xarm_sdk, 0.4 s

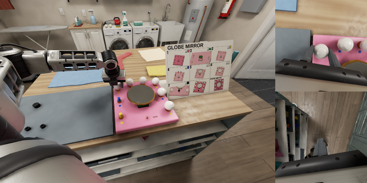R 271 -401 1012, 15 -9 -98, -50 -87 0, 0. L 471 363 962, 29 17 -94, 50 -87 0, 45. Base. Head 28 43. Camera 113 39 1351, 65 34 -68, 47 -88 0
right.set_servo_cartesian([271.3, -400.6, 1012.2, -179.9, -10.1, -29.9])
right.set_gripper_position(0)
left.set_servo_cartesian([471.1, 363.5, 962.1, -179.9, -19.9, 30.0])
left.set_gripper_position(351)
base.move(0.0, 0.0, 0.0)
head.move(28.0, 42.9)

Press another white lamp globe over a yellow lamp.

right.set_servo_cartesian([271.4, -400.6, 1012.2, -179.9, -10.1, -29.9])
left.set_servo_cartesian([471.4, 363.2, 948.4, -179.9, -19.9, 30.0])
left.set_gripper_position(273)
